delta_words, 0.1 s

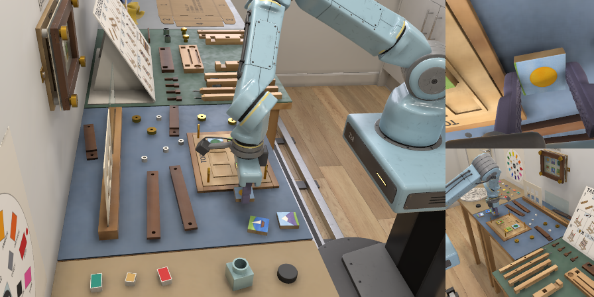R 80 606 756, 0 100 0, 9 0 -100, 39. Base. Camera 640, 3 56 83, 100 -6 0

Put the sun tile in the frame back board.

R left 3 up 20 away 13 tipnear 1 cw 12 close 6 B500500500
